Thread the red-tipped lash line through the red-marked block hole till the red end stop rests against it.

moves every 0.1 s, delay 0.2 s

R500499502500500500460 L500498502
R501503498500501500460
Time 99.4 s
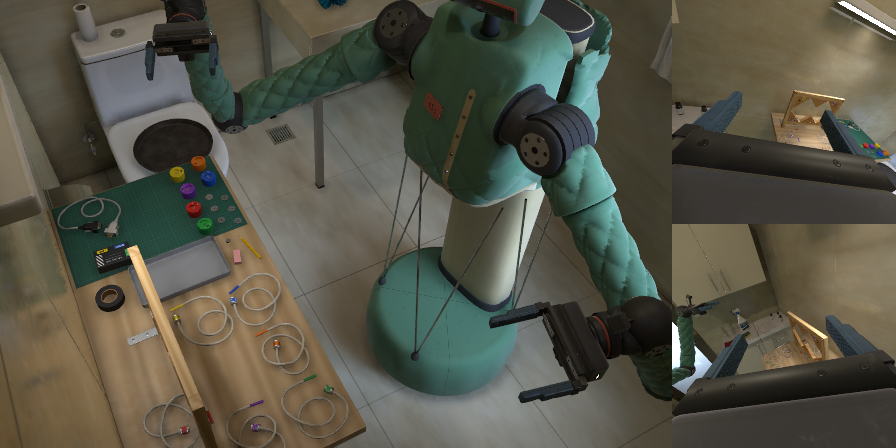C550 R428708513509507401400503491110e432819615 L565723366403507478478494597110e678823415

R503510491501503499460
R506520481503505499460
R508528473504507499460
R509534468504508498460e510516488
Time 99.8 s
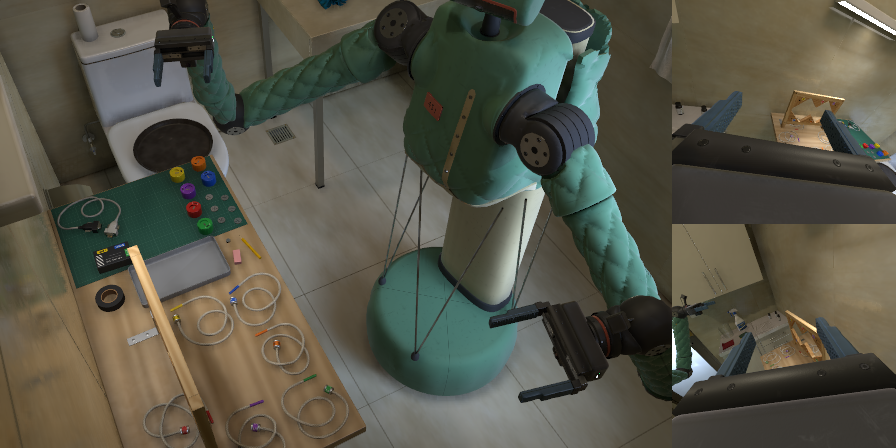C550 R430713508505510401400504496067e433821615 L565723367403507479478494597110e678823415

R510536467505509497474e511517484
R510537466505509498500e511516482 L501498502
R509536466505509498500
R510538465505509498500
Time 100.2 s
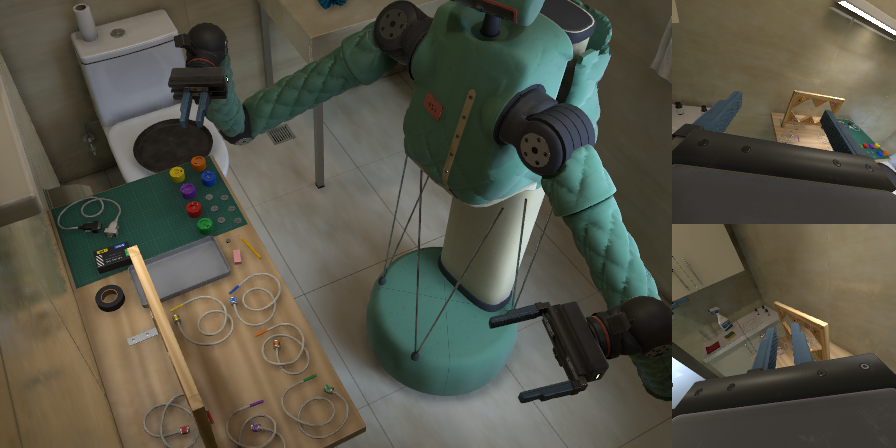C550 R434729492492517402401507509020e437828610 L565723366403507479478494597110e678823415

R510536466505509498500 L500498502
R510537466505509498500
R509536467505509498500
R510538466505510497500
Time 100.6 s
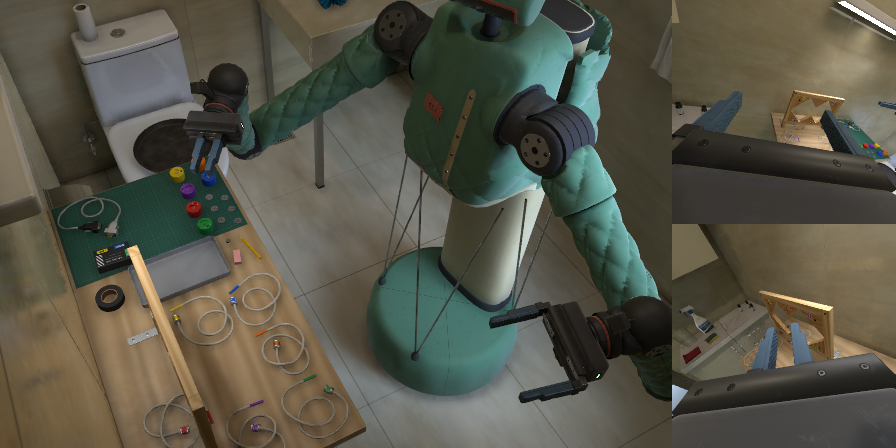C550 R438746476480525405403509523020e442834601 L565723366403507479478494597110e678823415

R510537466505510497500
R510537466505509498500
R510536467505509498500
R510537466506509498500
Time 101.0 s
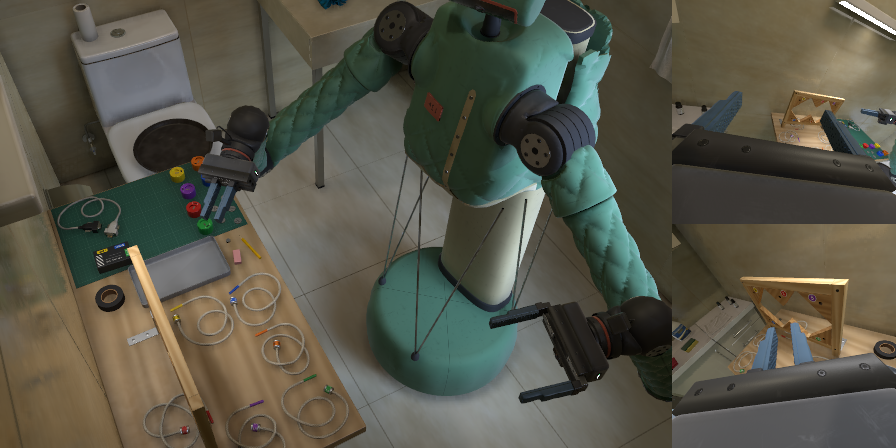C550 R442763460468533411408510537020e450841589 L565724366403507479478494597110e678823415

R510536466505509498500
R510533469504508498500e488484491
R509529473504507498500e452450511
R504524480504506499500e442431513
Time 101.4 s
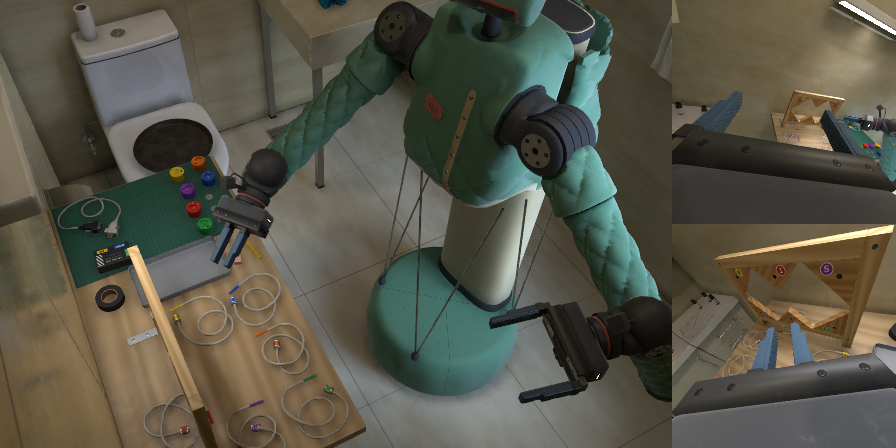C550 R447780444457541419414509550020e453842580 L565724366403507479478494597110e678823415

R504526479504506498500e450428503
R504529476504507497500e463433489
R502531473505507498500e476444478
R499534470505508498500e488458469 L501499501
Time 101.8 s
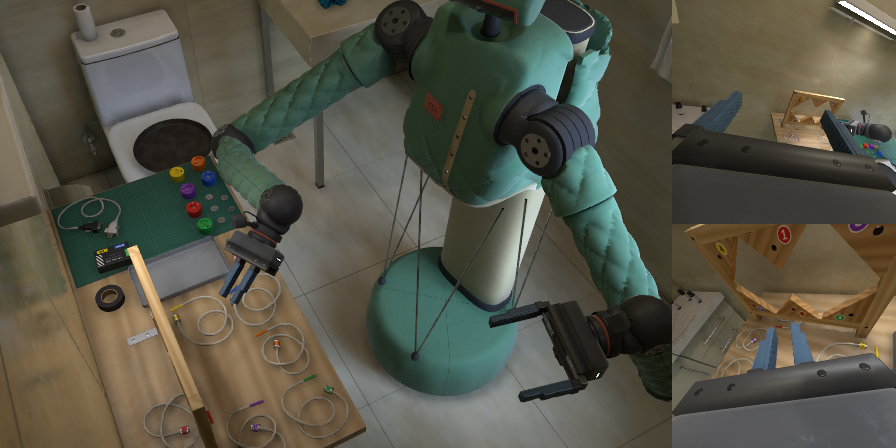C550 R449792433450546427420508560020e432813582 L565723367403507478478494597110e678823415

R497538468505509497500e498471463
R493538470505508497500e506485462
R489537471505508497500e511494463
R485538472506509497500e510488463
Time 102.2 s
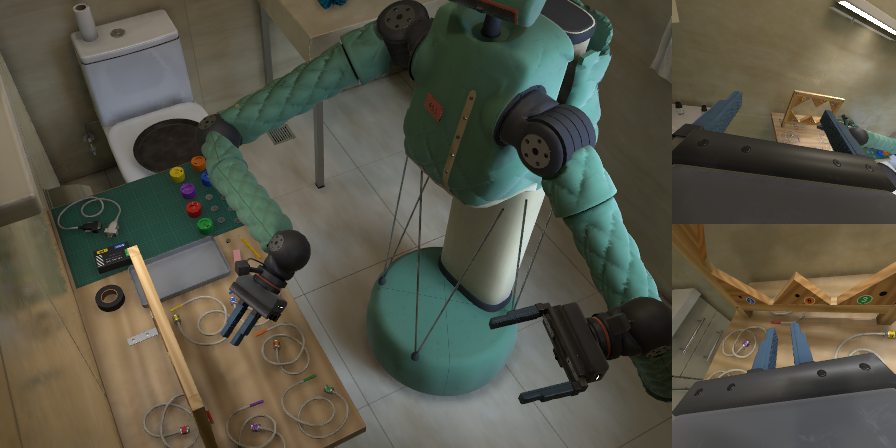C550 R448809419442553437429506570020e430799568 L565724366403507479478494597110e678823415

R481536474505509498500e505472464
R476531478505508498500e502461466 L500498502
R476524483504506498500e503461468
R481515489503505498500e504472477
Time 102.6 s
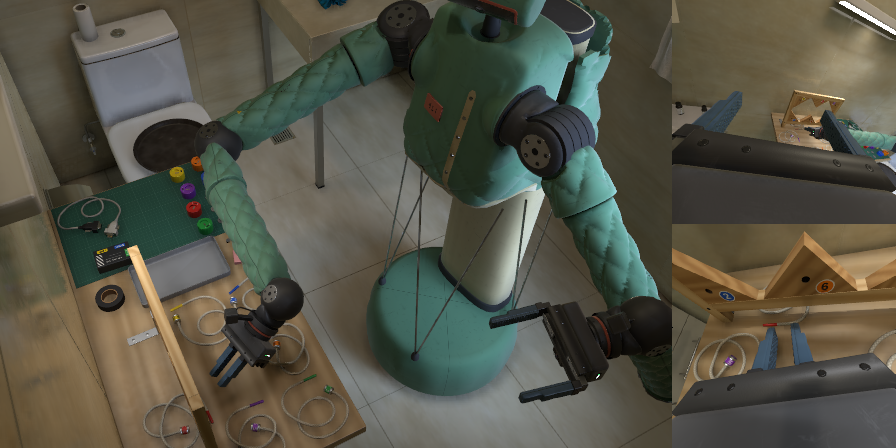C550 R439826407437559450439502579020e432788554 L565724366403507479478494597110e678823415

R488507495e505488484
R495502499501501499500e505499490
R499500501
R500499501
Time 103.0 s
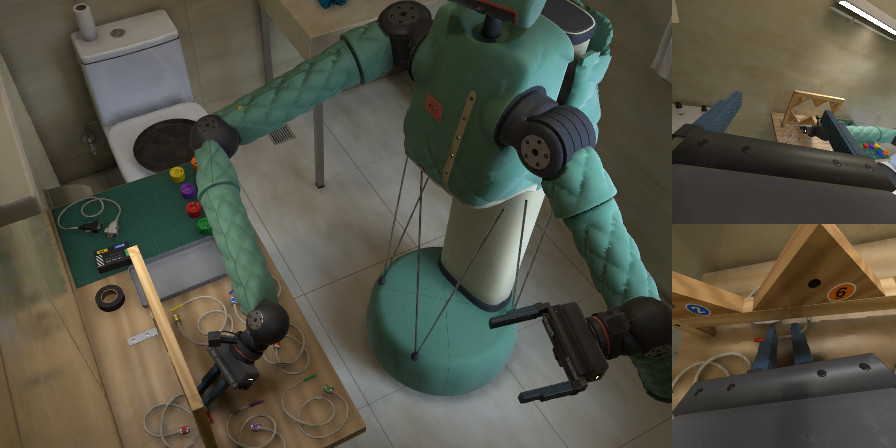C550 R433831403435562455443500582020e432780548 L565723367403507479478494597110e678823415

hold
hold
L501498502
R500498501
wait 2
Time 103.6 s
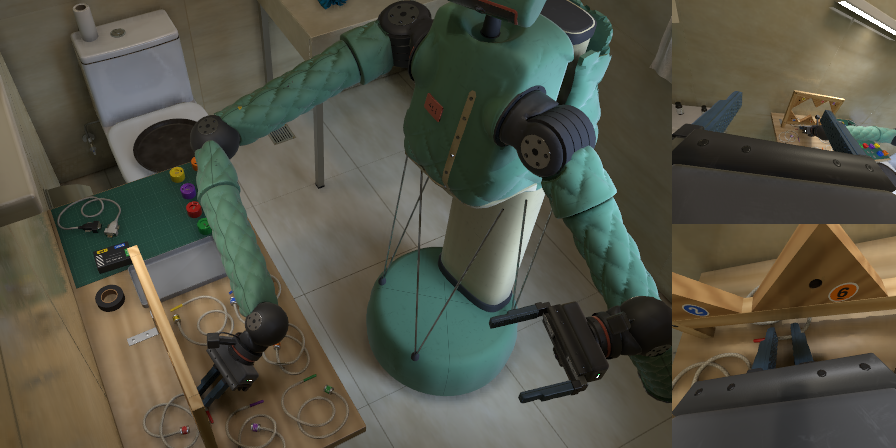C550 R433832402435562455443500582020e432780548 L565723367403507479478494597110e678823415

hold
R501497502
R501497503
hold
R500498502
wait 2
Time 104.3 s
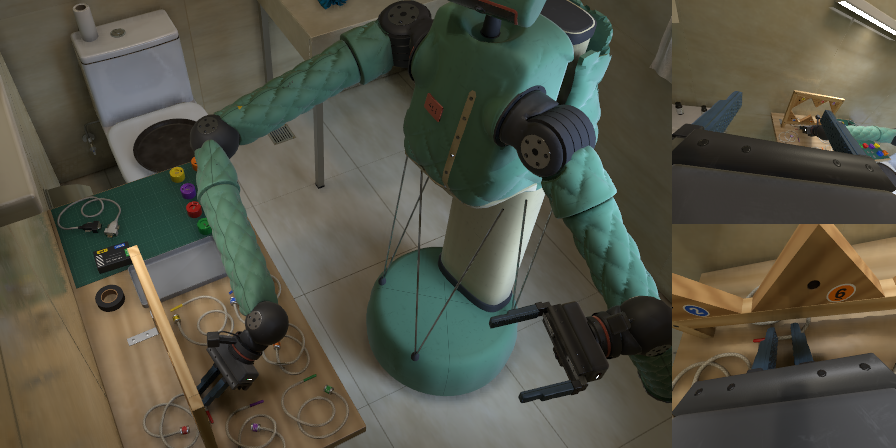C550 R433831403435562455443500582020e432780548 L565723367403507479478494597110e678823415

R499499500
R498500500
R497501500
R497502499500501501500
R498502499
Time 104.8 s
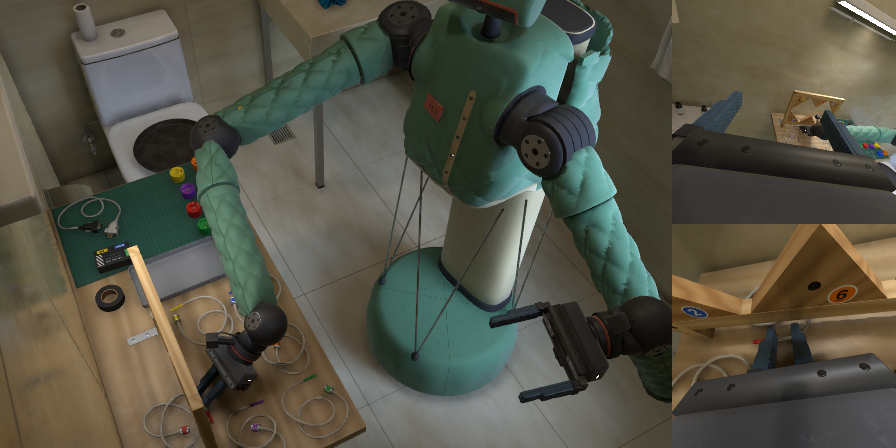C550 R432832402435562455443500582020e432780548 L565723367403507479478494597110e678823415

R499502501
R499501502
R500502502
R500501501
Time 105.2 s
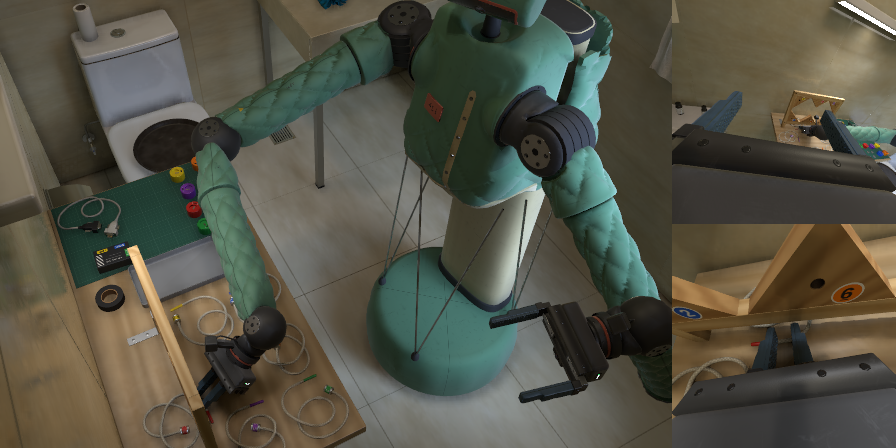C550 R431834402434561456444499583020e433781547 L565723366403507479478494597110e678823415

R500498501
hold
hold
hold
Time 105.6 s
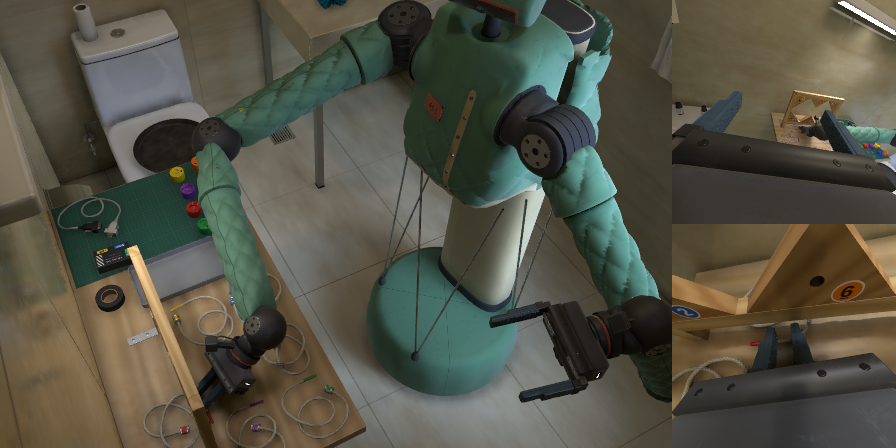C550 R431834402434561456444499583020e433781547 L565723367403507479478494597110e678823415

hold
hold
hold
hold
R504499504499503500500e504500493
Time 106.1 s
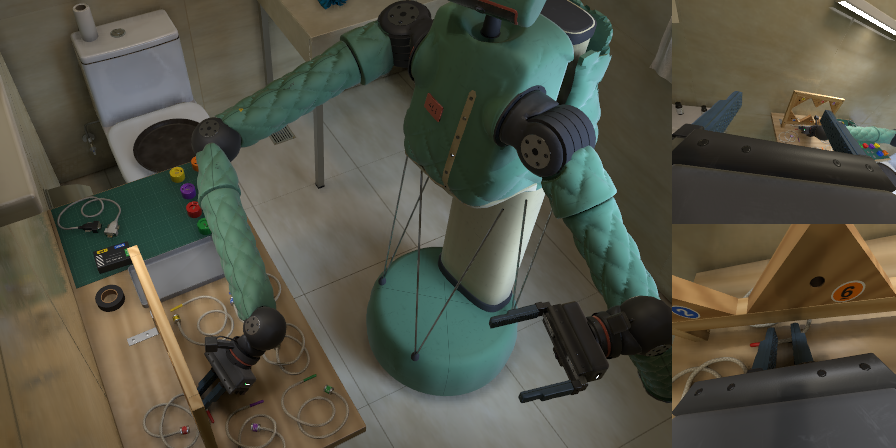C550 R431834402434561456444499583020e433781547 L565723367403507479478494597110e678823415

R509499507499506500500e505495489
R513500509500508499500e506489485
R515500510501509499500e507486482
R516499511500510500500e508484480
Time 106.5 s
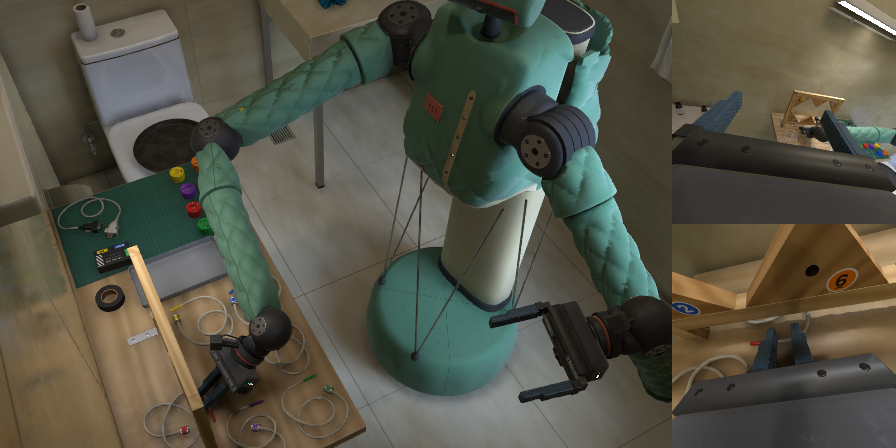C550 R434834404431561461450500587020e434778545 L565723367403507479478494597110e678823415

R514499511500509500500e508491483
R509495508
R504492504501499499500
R501492502501492499500
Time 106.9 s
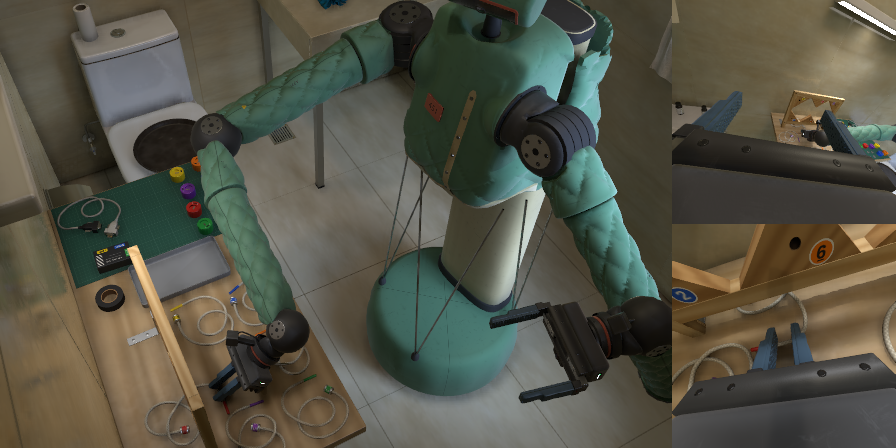C550 R440833408427561469461500592020e435772541 L565724366403507479478494597110e678823415

R501495501501487499500
R501496500502484498500
R501496499502482498500
R500497501501481499500
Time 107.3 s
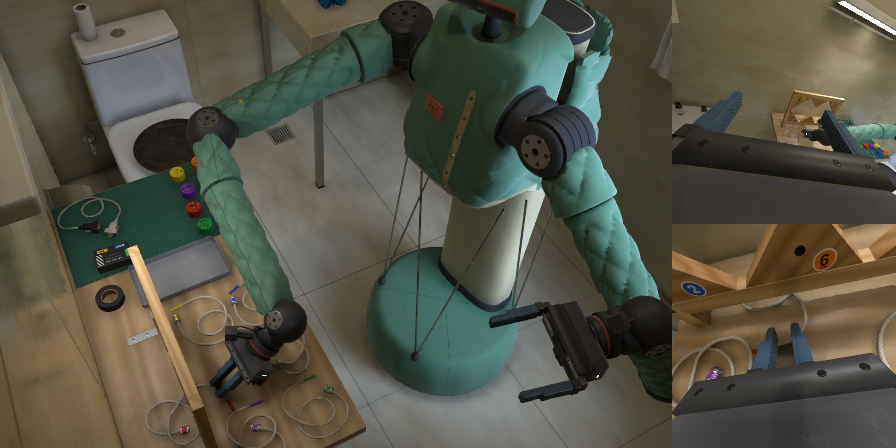C550 R441832408435563458445499584020e431770546 L565723367403507479478494597110e678823415

R502498501501481498500
R501498501502481498500e492493515
R501497501502481499500
R501497501501481499500
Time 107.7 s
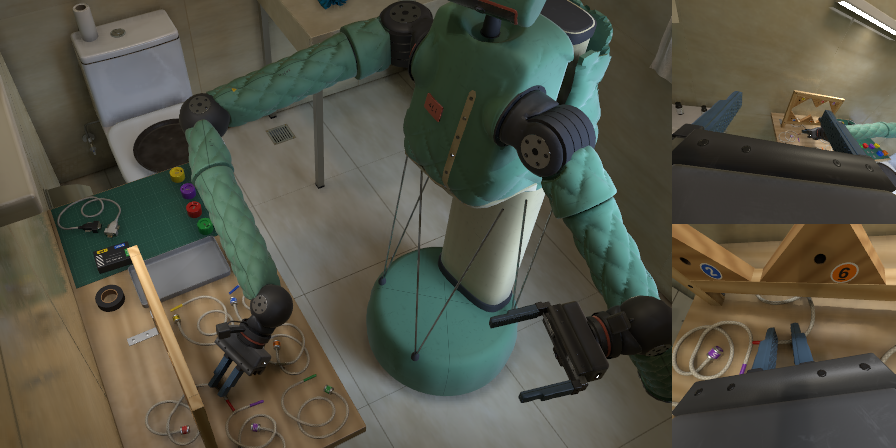C550 R441831407450566444424498565020e426767555 L565723367403507479478494597110e678823415

R501498501501481498500
R501499501502482498500
R501500501502482498500e497499508
R502499501502481498500
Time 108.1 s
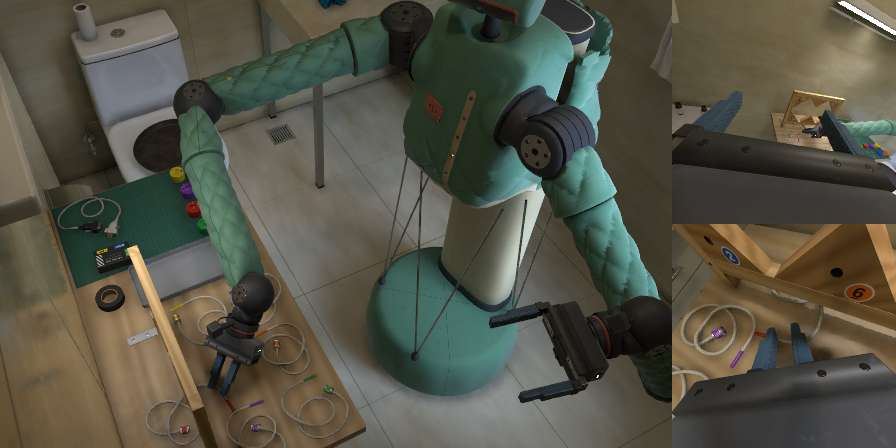C550 R441831407469568434409498541020e423763562 L565723367403507479478494597110e678823415

R502499502502482498500
R502499502501482499500
R502499502501484499500e501486495
R501499502501489499500
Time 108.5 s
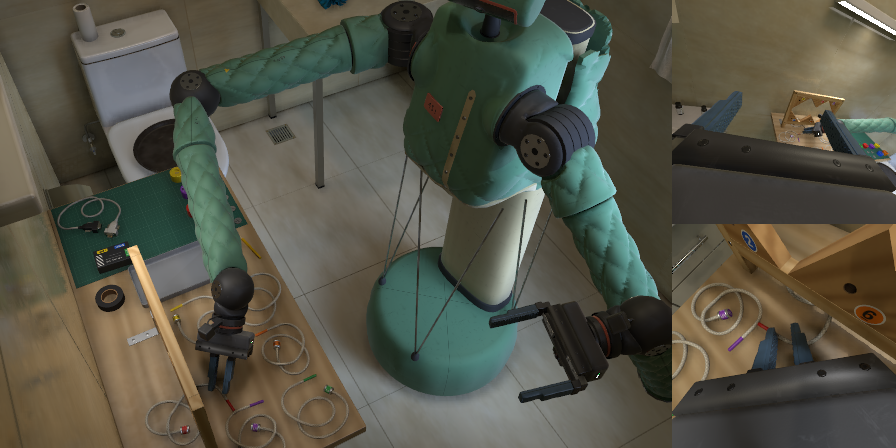C550 R442831407490571430401499514020e421759566 L565723367403507479478494597110e678823415

R501497501500493499500
R501500502501496499500
hold
R501499502
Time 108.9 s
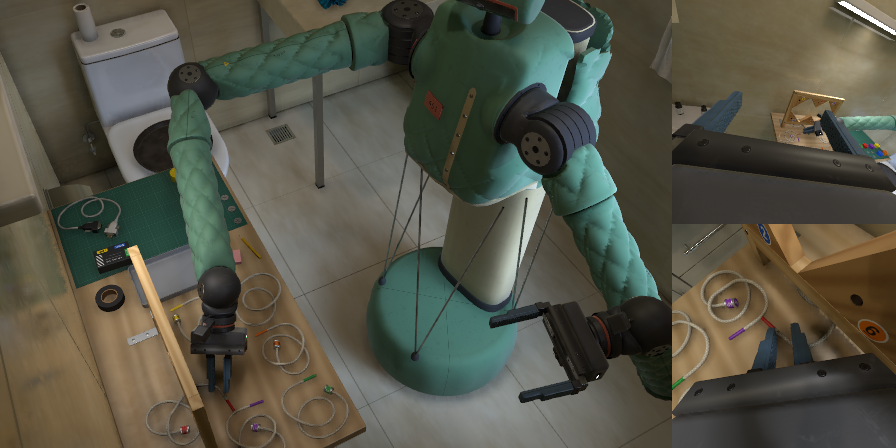C550 R442831407499572430400500502020e421755566 L565723367403507479478494597110e678823416

hold
hold
hold
R501499501499498500500
R501499501498495500500
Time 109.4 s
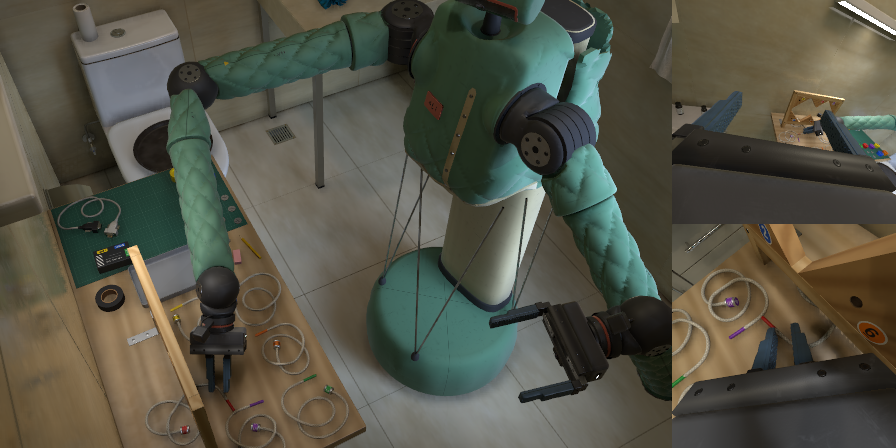C550 R442832407499572430400500501020e421755566 L565723367403507479478494597110e678823416

R501499502498492500500
R502499502497490500500
R502500502497490500500
R502501502498493500500
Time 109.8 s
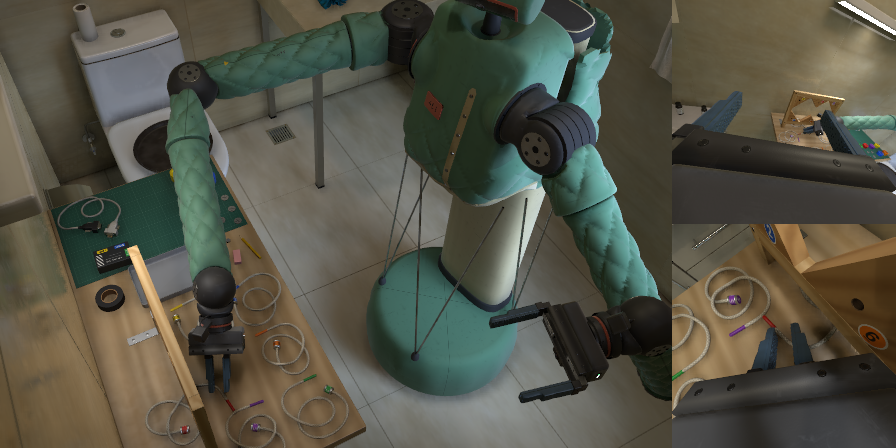C550 R442832407506570429400500492020e421756567 L565723367403507479478494597110e678823416

R501500502498496500500
R501502502
R500503502500500500500
R500503501
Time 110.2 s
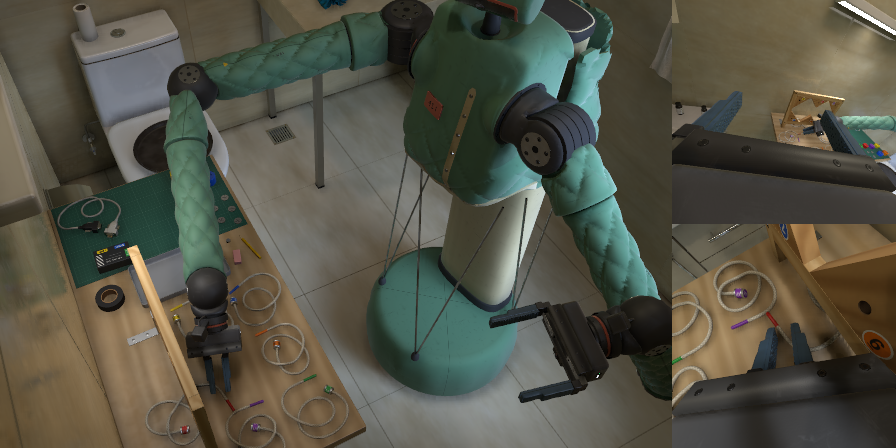C550 R443833408512568428401500483020e420758568 L565723367403507479478494597110e678823416

R501502501e503505492
R501502502e503505492
R501501502e502505495
R501501502e502506495
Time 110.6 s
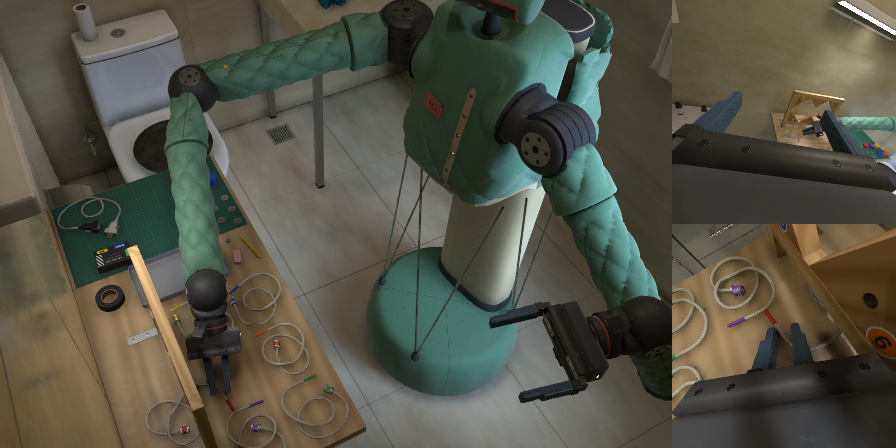C550 R443835407512568428401500483020e421758567 L565723367403507479478494597110e678823416

R501498502e502505495
Re503505493
hold
hold
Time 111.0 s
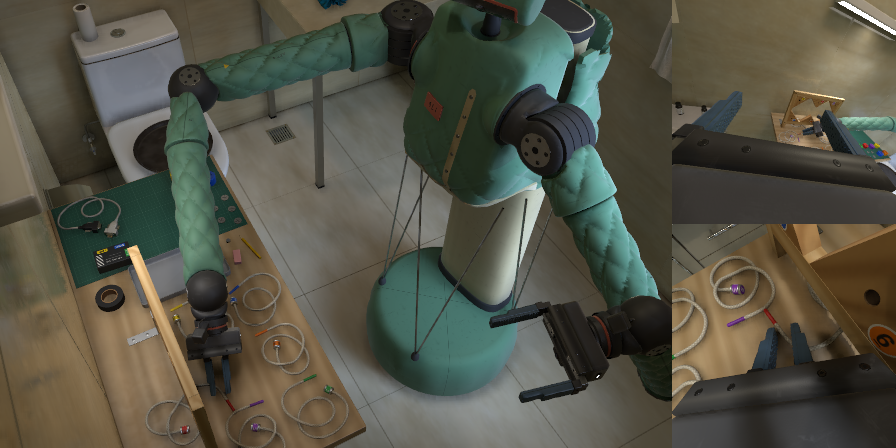C550 R443835408512568428401500483020e421758568 L565723366403507479478494597110e678823416

hold
hold
R501498501500500500480
hold
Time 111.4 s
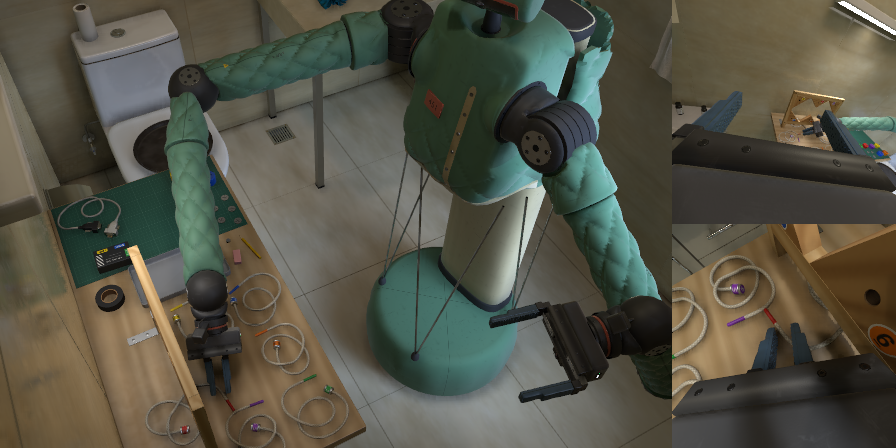C550 R443835408512568428401500483020e421758568 L565723367403507479478494597110e678823416

hold
hold
hold
hold
hold
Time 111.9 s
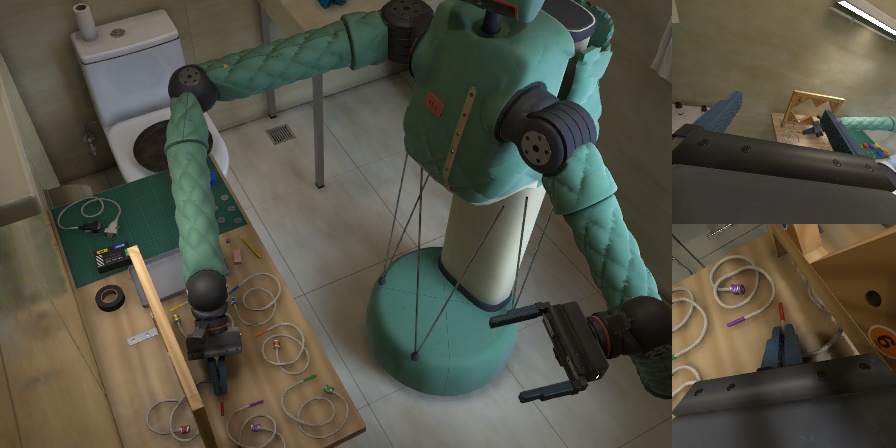C550 R443835408512568428401500483005e421758567 L565723367403507479478494597110e678823416

hold
hold
hold
hold
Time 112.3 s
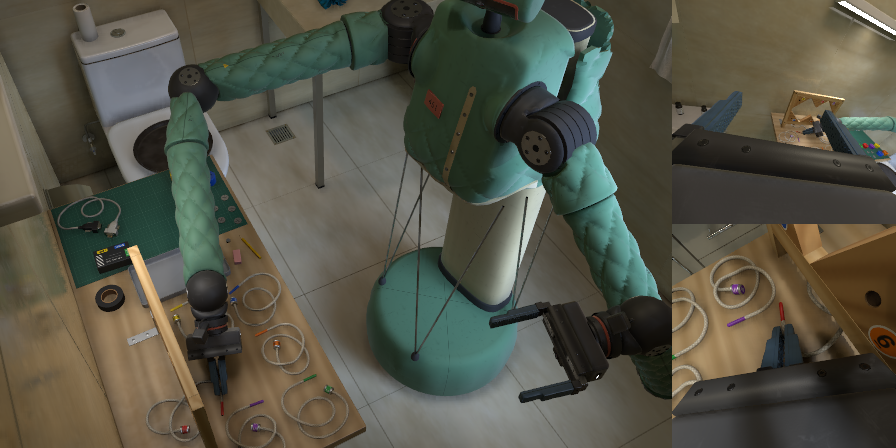C550 R443835408512568428401500483005e421758567 L565723367403507479478494597110e678823416

R504495504500503500500 Le500501494
R508491506499507500500
R511485508499511501500
R512477510499514501500
R512475511498516501500
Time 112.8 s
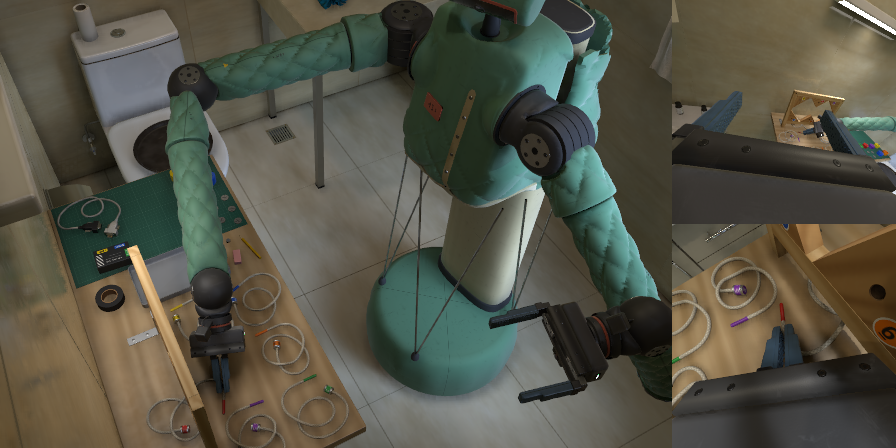C550 R445833409507568427400500490005e420757569 L565723366403507479478494597110e678823415

R509472510498517501500e500509502
R504469508498518500500e501504498
R502469507498518500500e502499493
R502468508498518501500e502497492
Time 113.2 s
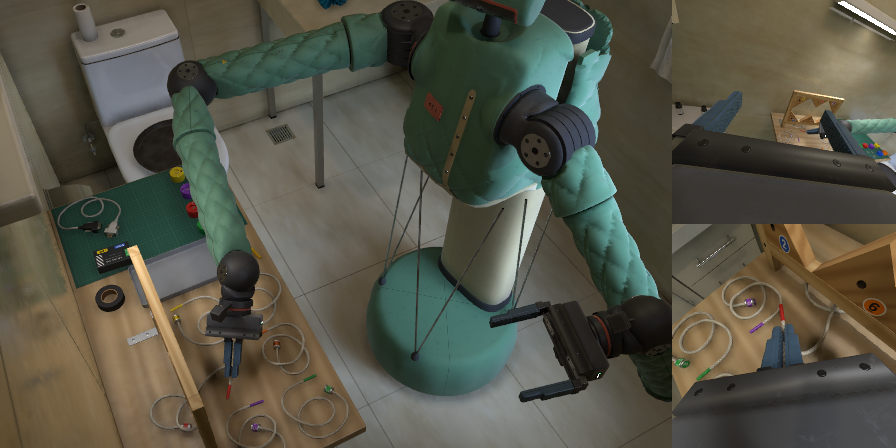C550 R449821413488566426401499515005e419759572 L565723367403507479478494597110e678823415

R502467508499517502500
R501468508499517501500
R501468508498517501500
R501467509498518501500e506489481
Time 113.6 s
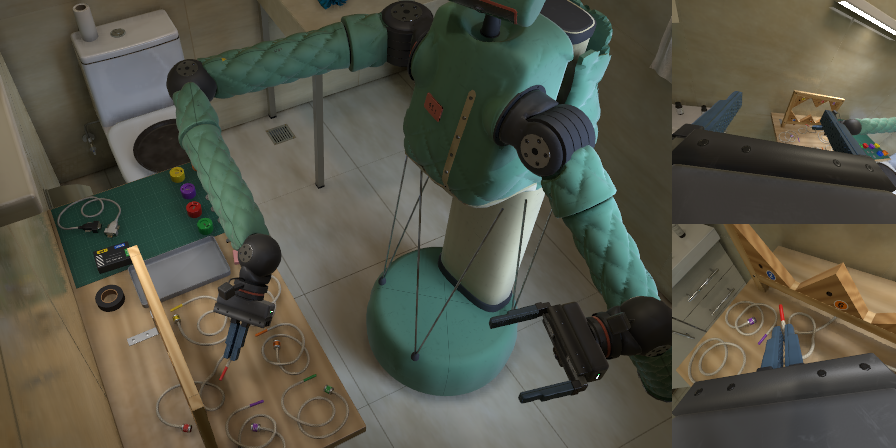C550 R450808416468564430409498541005e420757570 L565723366403507479478494597110e678823415

R502467508499518501500e506486481
R500468507499517501500e507486479
R499467506499517501500e508487478
R496468504499517501500e509489477
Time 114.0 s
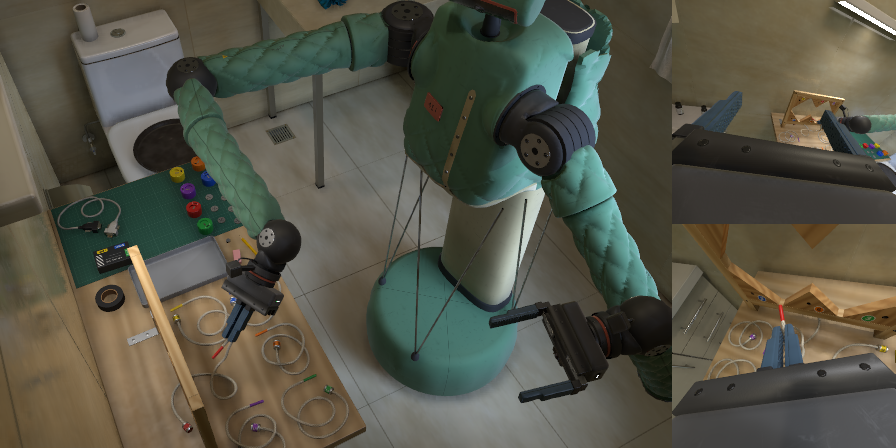C550 R450794419449562440423499564005e421750564 L565723366403507479478494597110e678823415

R492468501498518501500e510485476
R487474499498517501500
R483479497499515501500
R486487497500510501500
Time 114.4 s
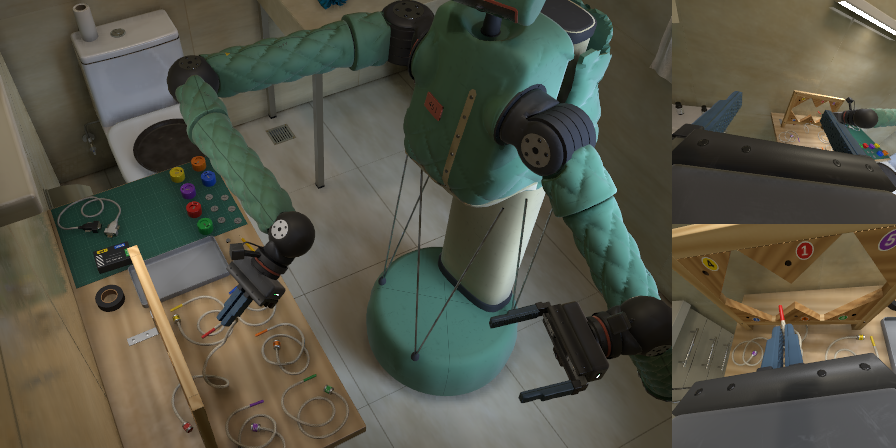C550 R447781420435560453442500582005e425744556 L565723367403507479478494597110e678823415

R491493498499506500500
R495496500499503500500
hold
R500498501500501501500
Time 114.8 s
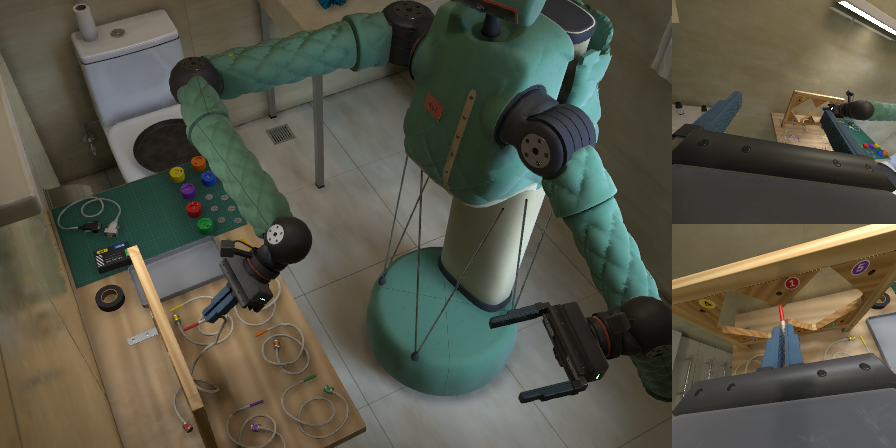C550 R442777418429559463454501589005e427742553 L565723366403507479478494597110e678823415

hold
R500498501500500500500
hold
hold
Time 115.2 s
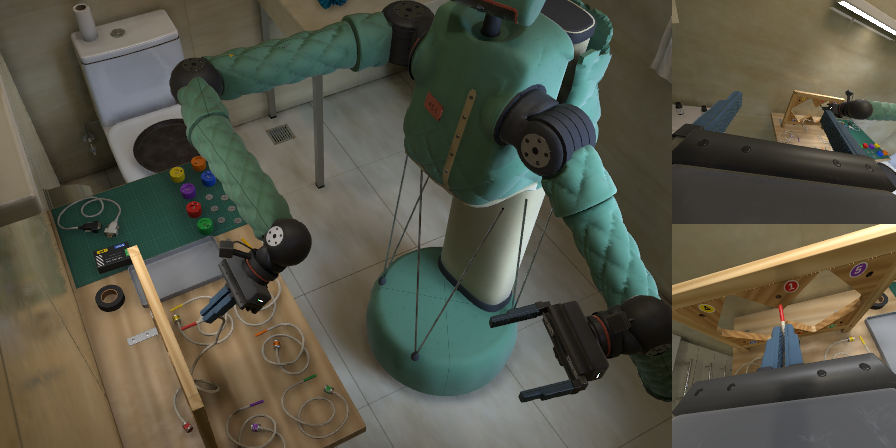C550 R442776417428558463455500589005e427742552 L565723367403507479478494597110e678823415

R500499502
hold
hold
hold
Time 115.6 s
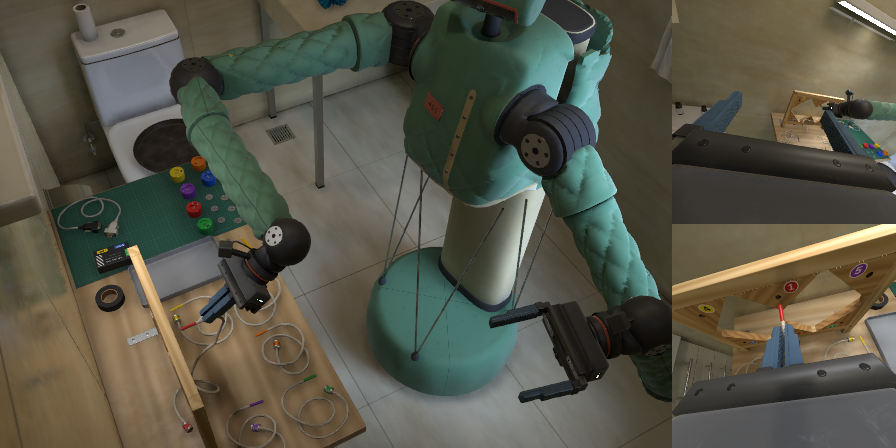C550 R441776418428559463455500589005e427742552 L565723367403507479478494597110e678823415

R497497500
R494497498
R494497498
R494498498
R494498498
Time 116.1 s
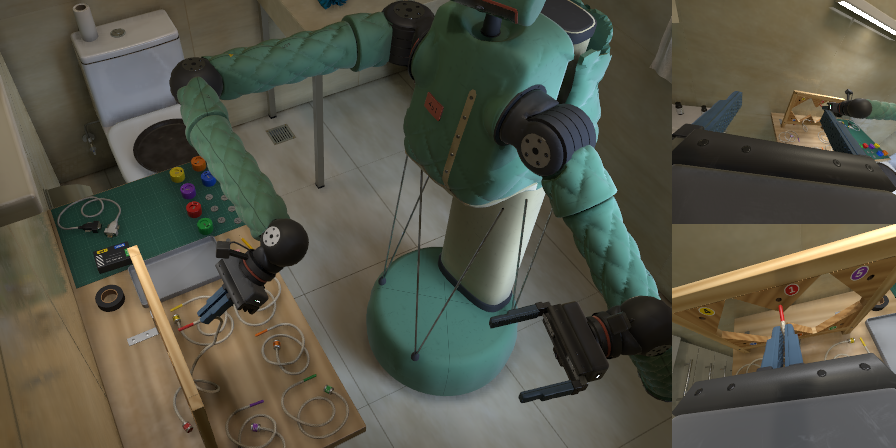C550 R440776416428559463455500589005e427742552 L565723367403507479478494597110e678823415

R493498498
R491498497
R489499496
R489499496
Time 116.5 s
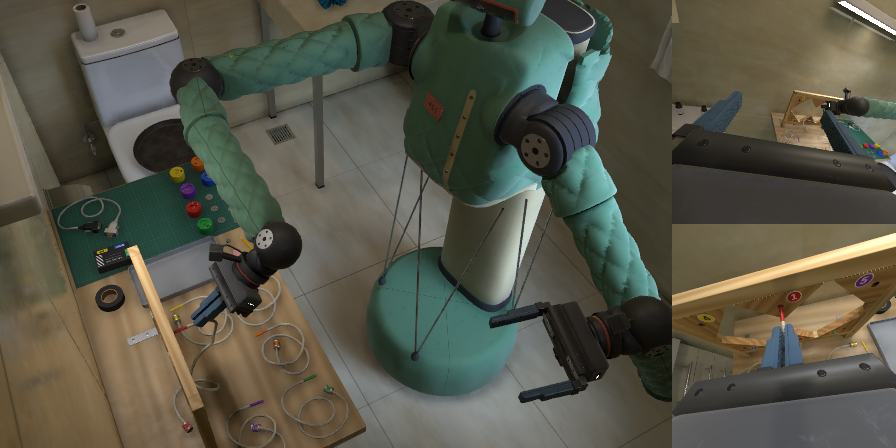C550 R436776415428559463455500589005e427742552 L565723367403507479478494597110e678823415

R488498496
R488497496
R491498497
R495498499
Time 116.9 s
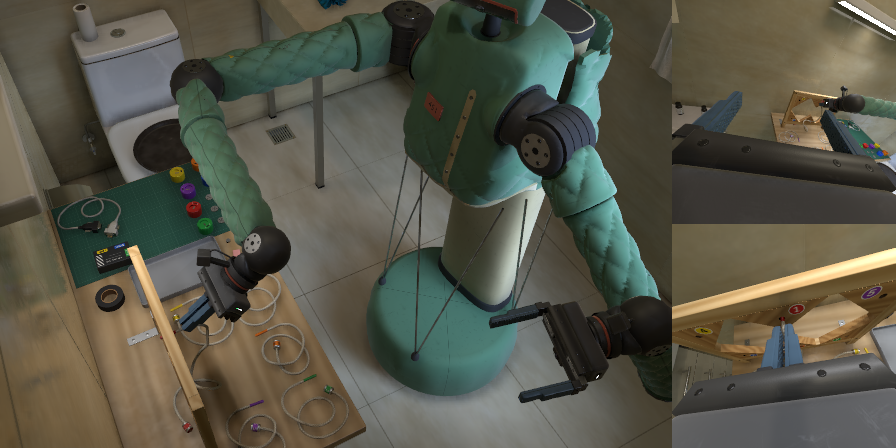C550 R431776412428559463455500589005e427743552 L565723367403507479478494597110e678823415

hold
hold
hold
hold
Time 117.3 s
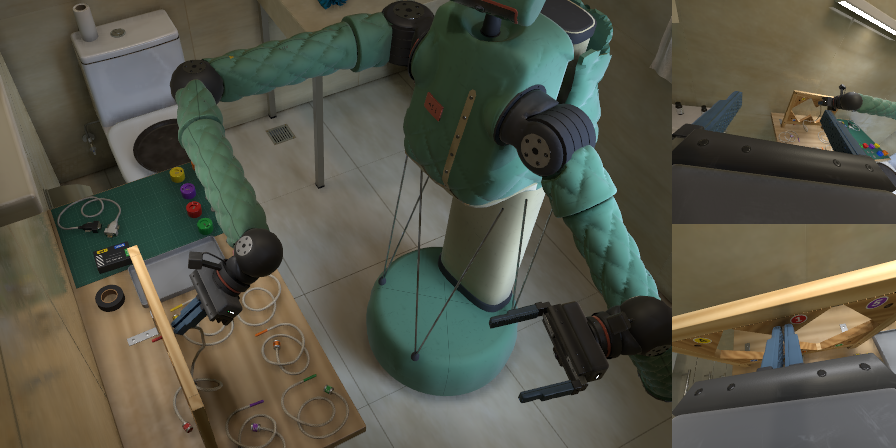C550 R429776411428559463455500589005e427743551 L565723367403507479478494597110e678823415

R500498502500500500517
hold
hold
hold
hold
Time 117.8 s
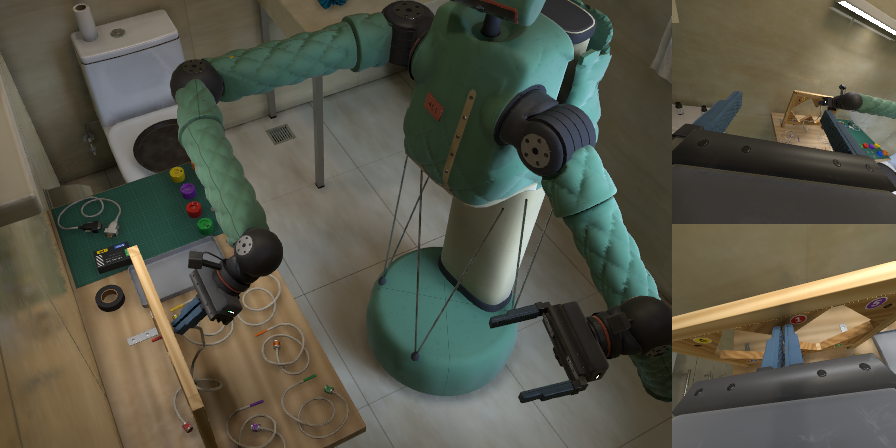C550 R429776411428559463455500589022e427743552 L565723367403507479478494597110e678823415

R500499501
R502494502
R507486505
R509478506501500497500e503491495
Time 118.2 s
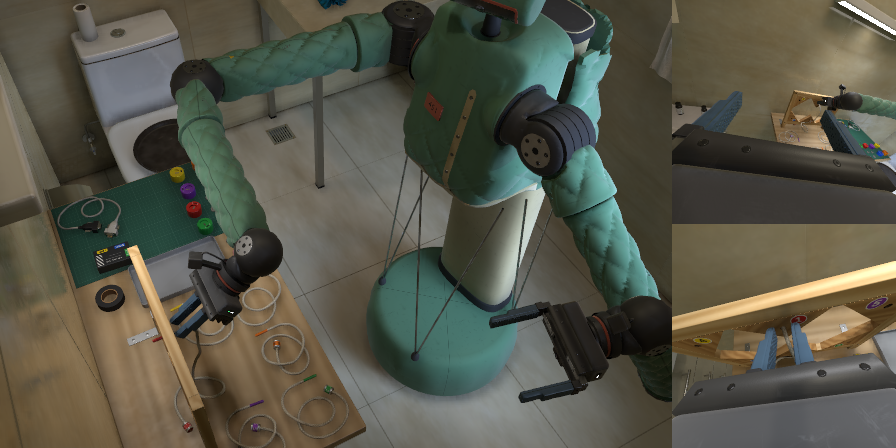C550 R429775411428559463455500589022e427743551 L565723367403507479478494597110e678823415

R507474505504500492500e504488494
R504472504506500487500
R501473502507500485500
R496474499508500484500
